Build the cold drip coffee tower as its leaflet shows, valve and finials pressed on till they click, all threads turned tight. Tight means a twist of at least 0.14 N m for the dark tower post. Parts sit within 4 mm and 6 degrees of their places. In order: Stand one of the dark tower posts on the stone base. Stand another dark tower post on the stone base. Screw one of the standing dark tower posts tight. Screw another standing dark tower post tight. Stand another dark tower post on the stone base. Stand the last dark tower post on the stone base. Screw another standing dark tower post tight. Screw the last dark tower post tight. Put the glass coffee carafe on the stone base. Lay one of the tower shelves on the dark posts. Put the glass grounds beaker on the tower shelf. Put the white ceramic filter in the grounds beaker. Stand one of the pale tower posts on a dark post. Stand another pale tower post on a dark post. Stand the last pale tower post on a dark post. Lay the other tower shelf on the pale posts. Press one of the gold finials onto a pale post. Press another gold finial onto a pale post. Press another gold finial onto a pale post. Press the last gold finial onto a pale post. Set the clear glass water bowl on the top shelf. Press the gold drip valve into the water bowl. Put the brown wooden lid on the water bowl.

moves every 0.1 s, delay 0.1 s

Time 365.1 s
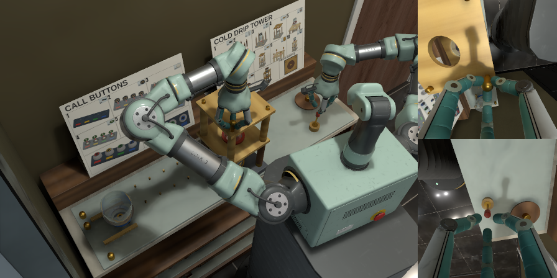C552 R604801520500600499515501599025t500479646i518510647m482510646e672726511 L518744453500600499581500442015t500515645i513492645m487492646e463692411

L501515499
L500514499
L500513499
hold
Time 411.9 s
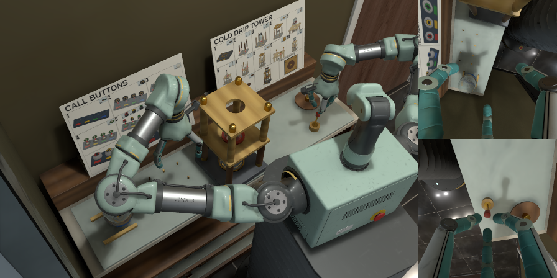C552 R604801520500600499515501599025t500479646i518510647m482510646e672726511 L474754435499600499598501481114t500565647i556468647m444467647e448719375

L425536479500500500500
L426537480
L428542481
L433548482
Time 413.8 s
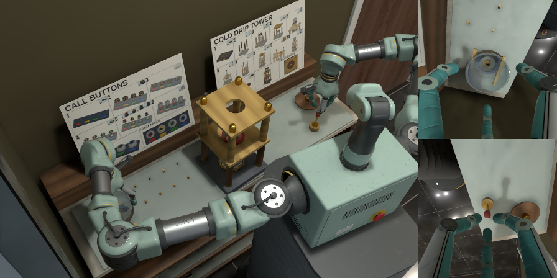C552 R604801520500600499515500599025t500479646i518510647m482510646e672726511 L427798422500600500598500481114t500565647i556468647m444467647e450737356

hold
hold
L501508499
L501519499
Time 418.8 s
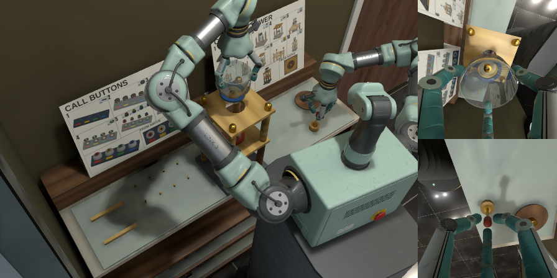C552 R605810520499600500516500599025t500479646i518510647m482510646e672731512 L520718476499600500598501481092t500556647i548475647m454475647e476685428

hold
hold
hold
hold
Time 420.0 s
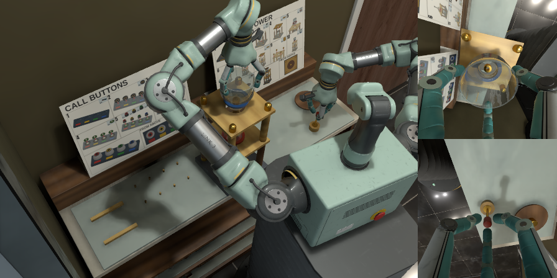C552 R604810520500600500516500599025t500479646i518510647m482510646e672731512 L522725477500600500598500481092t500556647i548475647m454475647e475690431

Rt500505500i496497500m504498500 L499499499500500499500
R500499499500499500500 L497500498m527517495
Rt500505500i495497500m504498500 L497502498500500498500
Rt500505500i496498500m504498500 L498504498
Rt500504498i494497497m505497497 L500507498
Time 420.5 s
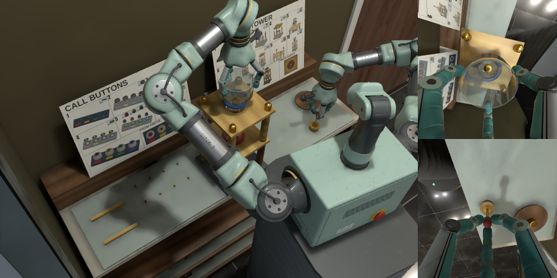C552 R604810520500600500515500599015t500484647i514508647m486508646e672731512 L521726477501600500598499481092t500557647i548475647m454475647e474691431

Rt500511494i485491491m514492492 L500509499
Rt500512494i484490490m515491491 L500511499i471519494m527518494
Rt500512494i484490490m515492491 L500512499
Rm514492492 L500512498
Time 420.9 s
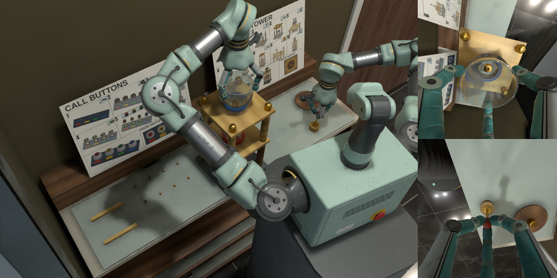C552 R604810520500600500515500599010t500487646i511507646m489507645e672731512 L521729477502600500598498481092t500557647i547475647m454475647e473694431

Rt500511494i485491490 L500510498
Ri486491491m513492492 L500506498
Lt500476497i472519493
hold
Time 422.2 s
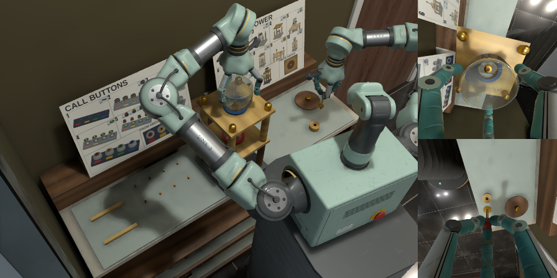C552 R604781520499600500515500599010t500487646i511507646m489507645e674717508 L521733477502600500598498481107t500564647i554472647m446472647e471696432

R500414498t500516490i480487485m519489487 L494455493
R500414498t500516491 L487449485
R499414497i479487485m519489487 L472466473m500499500e492482467
R497415496t500517490i478486484m521488486 L459491461e474502458
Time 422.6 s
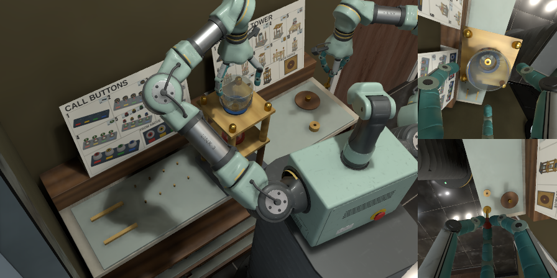C552 R605754520499600500515500599009t500487645i511506645m489506645e673703504 L519720475502600500598498481114t500565646i557468647m443468646e474689428

R485421490t500516491i480487486m519489488 L449514453500500501500e462519451
R470429483t500518490i478486484m521488486 L445525449
R453444474 L445529449
R441458468t500515491i481488486m518490488 L446530449
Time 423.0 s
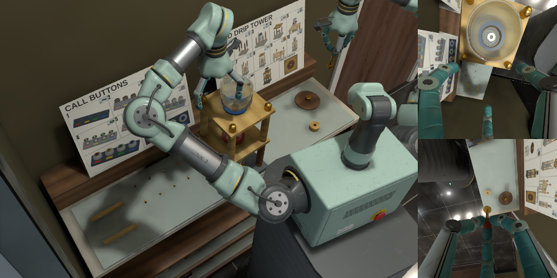C552 R599729518499600500515500599009t500487645i511506645m489506645e667688498 L503723461501600500598499481114t500565646i557468647m443468647e464691413

R433468463t500512494i485490490m514492492 L447530449500500501500i500499500
R430473461 L447530449
R430475461 L448530449
R430475461 L449530451
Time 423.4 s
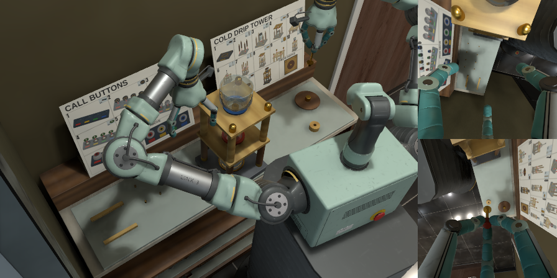C552 R578719507500600500515500599010t500487646i511506646m489507645e649678497 L485733445501600501598499481114t500565646i557468647m443468647e454701392

R430475462 L455527456
R430475462 L463522463
R431475462 L477514476
R431475462t500514492i483489488m515491490 L489506487
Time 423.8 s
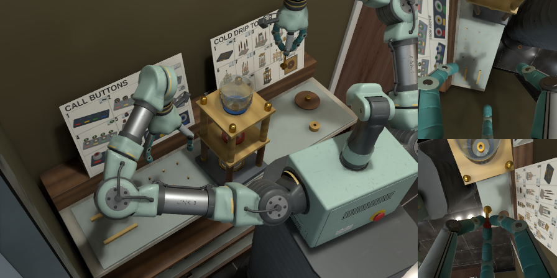C552 R555711495500600500515500599010t500487646i511506646m489507645e626672491 L471742432501600501598499481114t500565646i557467647m443468647e450712373

R431475462t500516491i481488487m517490488
R433479463t500517490i479487485m520488487
R440498466t500518490i479486485
R450522471m520488487
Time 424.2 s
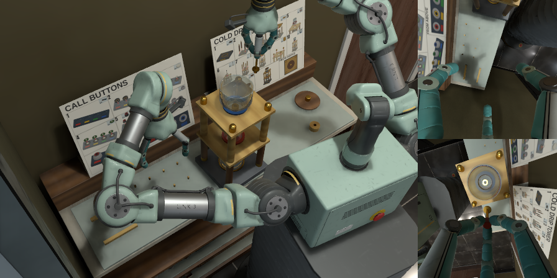C552 R533704483500600500515500599009t500487645i511506645m489506645e602669477 L469743430501600500598500481114t500565646i557467647m443468647e450714369

R468548481i479486484m520488486
R485563491500501501500
R497562497
R502552499t500517490i479487485m519489487
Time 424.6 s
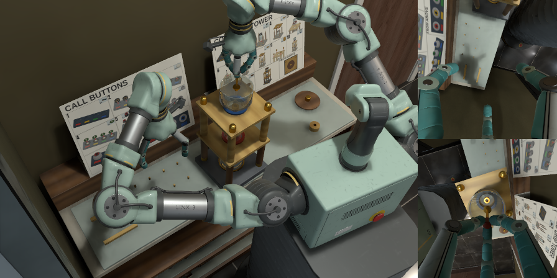C552 R521718477501600500516499599009t500487645i511506645m489506645e590675476 L468743430501600500598500481114t500565646i557467647m443468647e450714369

R502533498
L501499498
Rt500512494i485490491m513492492
Ri486490491m512492492
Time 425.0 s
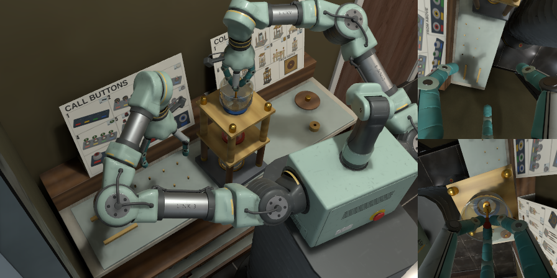C552 R522729477500600500516500599009t500487645i511506645m489506645e591681484 L469743430500600500598500481114t500565646i557467647m443468647e450714369

hold
hold
hold
hold
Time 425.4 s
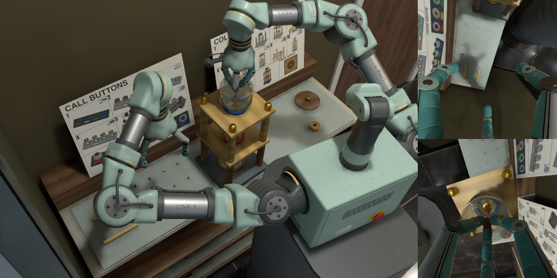C552 R522729477500600500516500599010t500487646i511506646m489506645e592681484 L469743430500600500598500481114t500565646i557467647m443468647e450714369

R503499499 L503498500
hold
R503499500
hold
L502498500
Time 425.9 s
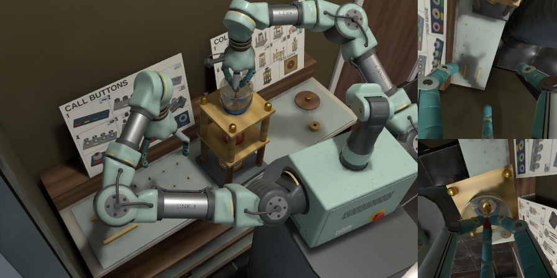C552 R522729477500600500516500599010t500487646i511506646m489506645e592681484 L469743430501600500598500481114t500565646i557467647m443468647e450714370

hold
hold
R503499500499500501500
R503500500498500502500
R503502500
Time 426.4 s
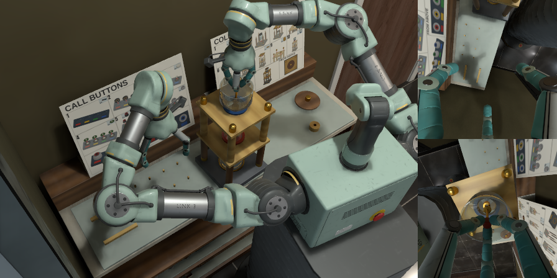C552 R522730477499600500516500599010t500487646i511506646m489506645e592681485 L469743430501600500598500481114t500565646i557467647m443468647e450714370

R503504500
R502507499499500501500i486491491m512492493
R502509499
R501511499
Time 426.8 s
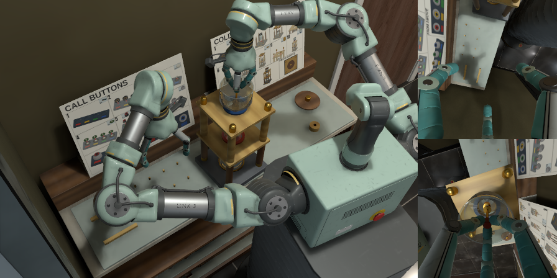C552 R522731478498600498516502599010t500487646i511506646m489506645e593683487 L469743430500600500598500481114t500565646i557467647m443468647e450714370

R502512499
R502512500
R502510500
Rt501513493i485490490
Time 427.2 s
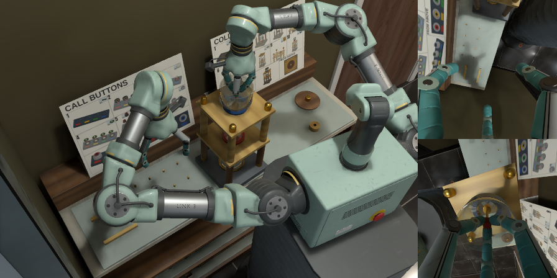C552 R522735477497600498516503599010t500487646i511506646m489506645e593685489 L469743430500600500598500481114t500565646i557467647m443468647e450714370

R502506500t501515491i483489488m515490490
Rt501517490i480487486m517489488
Rt501519489i478486484m519488487
Rt501520488i476485483m521487486
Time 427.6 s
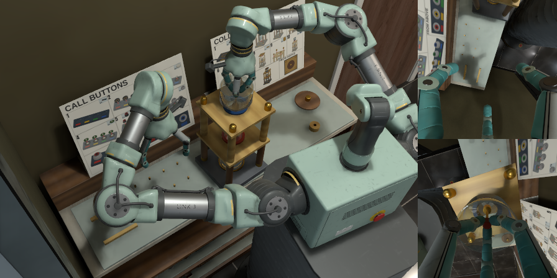C552 R522735477497600498516502599009t500487645i511506645m489506644e593685489 L469743430500600500598500481114t500565646i557467647m443468647e450714370

R502505500t501521487i475485481m522486484
R502503500
R502501500t501521487
R502497500t501522487
R502495499
R503493499
Rt501520488i477485483m520487485
Rt501516491i481488487m516489489
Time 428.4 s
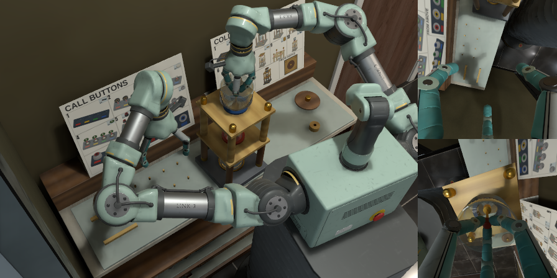C552 R522735477498600498516503599009t500487645i511506645m489506645e593685488 L469743430501600500598500481114t500565646i557467647m443468647e450714370

Rt501518489i479486485m519488487
Rt501521488i476485482m521486485
Rt501522487i475484481m523486484
Rt501521487
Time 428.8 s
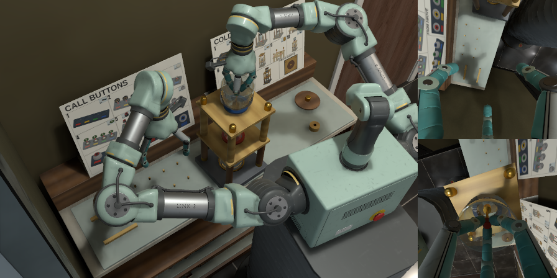C552 R522734477498600498516503599009t500487645i511506645m489506645e593684488 L469743430500600500598500481114t500565646i557467647m443468647e450714370

R501501499t501521487
R502503499i476485482m522486484
hold
hold
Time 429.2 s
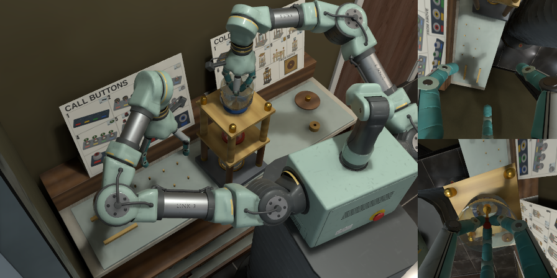C552 R522734477498600498516503599009t500487645i511506645m489506645e593685488 L469743430500600500598500481114t500565646i557467647m443468647e450714370

R502499500t501518490i479486485m518488487
Rt501514493i484489490m513491492
Rt501514493
Rt501515492
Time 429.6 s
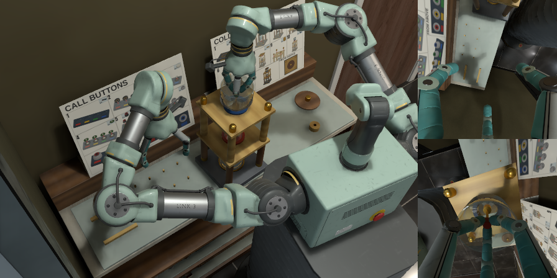C552 R522735477498600498516502599009t500487645i511506645m489506645e593685489 L469743430501600500598500481114t500565646i557467647m443468647e450714370

Rt501515492
Rt500508496i492495495m507495496
R502499499500499500500t500501500i499500500m501500500
Rt500499500i501501500m499501500
Rt500497500i502501500m498501500
R502492499t500496500i503501500m497502500
R502477499t500493500i507504500m493504500
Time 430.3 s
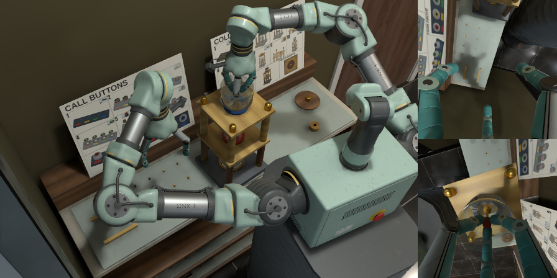C552 R522735477498600498515503599014t500484646i513507646m488507645e593685489 L469743430500600500598500481114t500565646i557467647m443468647e450714370

R503457501i506504500m491505501
R505439503m494504501
R515441511m497502501
R529461524i501501501
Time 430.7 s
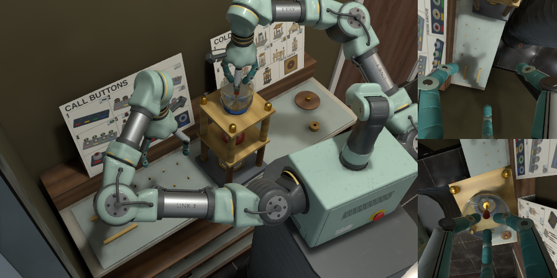C552 R523725478498600498515502599029t500477646i519510646m480511646e593679484 L469743430500600500598500481114t500565646i557467647m443468647e450714370

R542494537
R547524544501501500500
R548545546
R546554543
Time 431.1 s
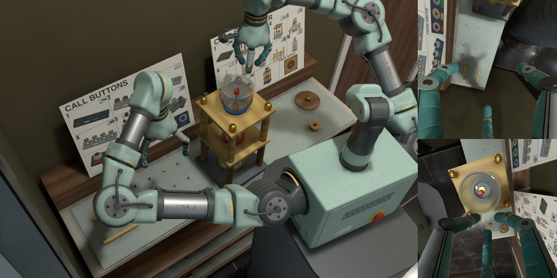C552 R533718487498600498516502599030t500477646i520511647m480512646e603676487 L469743430501600500598500481114t500565646i557467647m443468647e450714370

R545557541500500499500
R545557540
R545558540
R545558541
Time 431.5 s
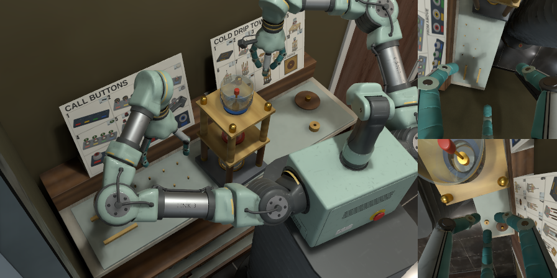C552 R547736501498600498516502599030t500477646i520511647m480512646e618685501 L469743430501600500598499481114t500565646i557467647m443468647e450714369

R545559541
R545558542501500500500
R545558541
R545558541501500499500
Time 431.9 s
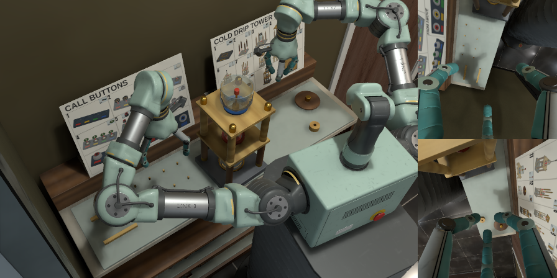C552 R561755515498600498516502599030t500477646i520511647m480512646e632697510 L469743430501600500598500481114t500565646i557467647m443468647e450714369

R545558541
R545559541
R546559542
R546558542
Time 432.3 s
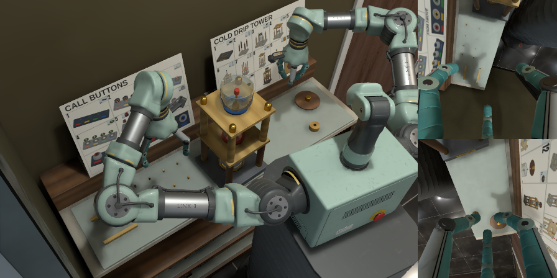C552 R575774528499600499516501599030t500477646i520511647m480512646e644709514 L469743430501600500598500481114t500565646i557467647m443468647e450714369

R546558542
R545558541501500499500
R544559540
R542559538
